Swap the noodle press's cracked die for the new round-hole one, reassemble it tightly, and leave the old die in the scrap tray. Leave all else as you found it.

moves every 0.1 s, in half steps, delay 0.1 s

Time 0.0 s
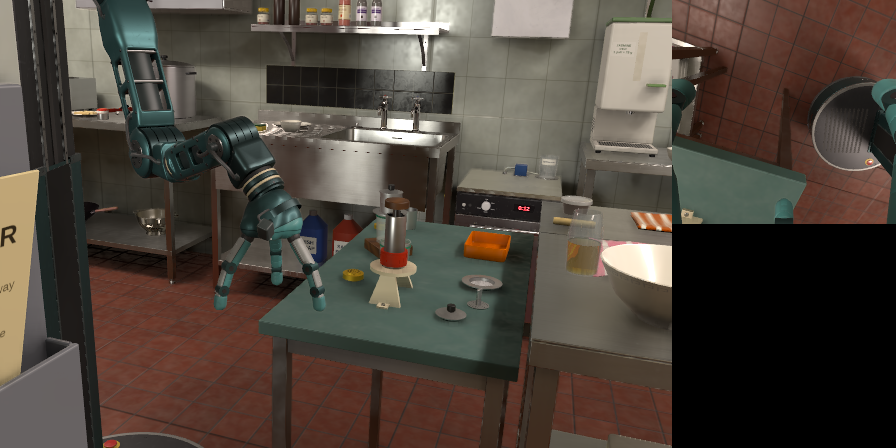C515 R478586472502600493413505549148t500416653i573542653m427542653e419542533

hold
R486496497500502500500t500506500i495497500m505497500
R465492491498504500500t500512500i490494500m510494500
R442484483496508500500t500511500i490494500m510494500
R420478476496510498500t500509500i491495500m509495500
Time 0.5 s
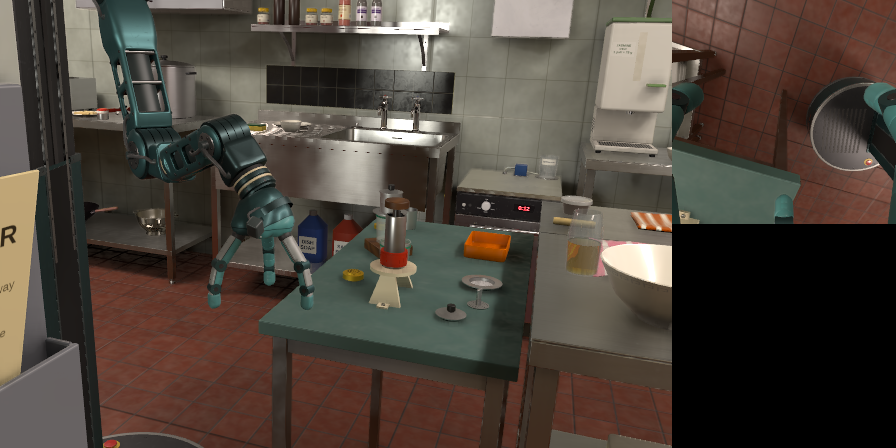C515 R473585471502600492414505551134t500424653i565538653m435538653e417543534

R408474473494510498500t500506500i491495500m509495500
R404472474494510500500t500505500i491495500m509495500
R405470472492510501500t500505500i491495500m509495500
R405470472492508501500t500507500i491495500m509495500
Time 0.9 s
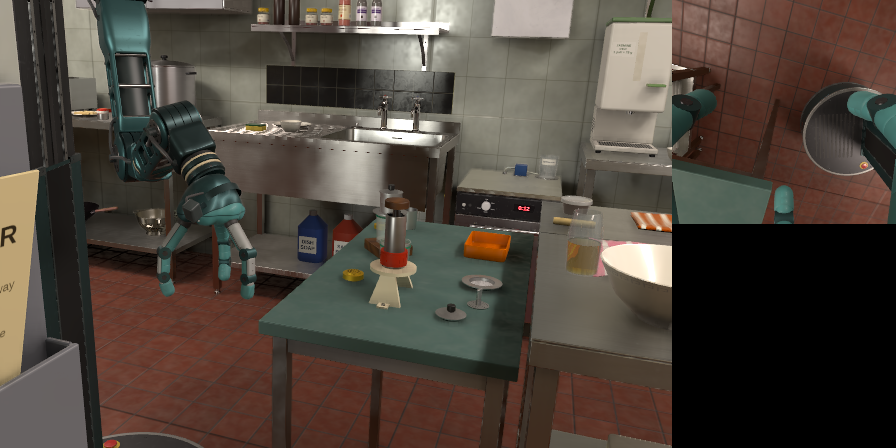C515 R454579465502599488418509557113t500433653i555532653m445532653e409545536

R406468474490508501500t500508500i491495500m509495500
R406466474490508501500t500508500i496498500m504498500
R406464474490508501500t500508500i496498500m504498500
R408462473490506501500t500508500i497498500m503498500
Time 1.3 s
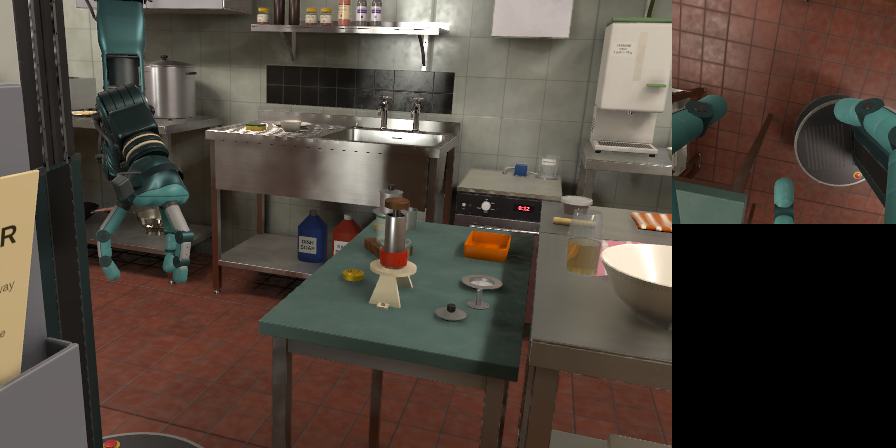C515 R431571458502598480422514561093t500443653i547527653m453527653e402546538

R408462473490506503500t500501500i493496499m507496499
R409460471490508503500t500513498i477487495m523487495
R410458473492508501500t500502500i500500499m500500499
R410456473492508501500i505503501m495503501
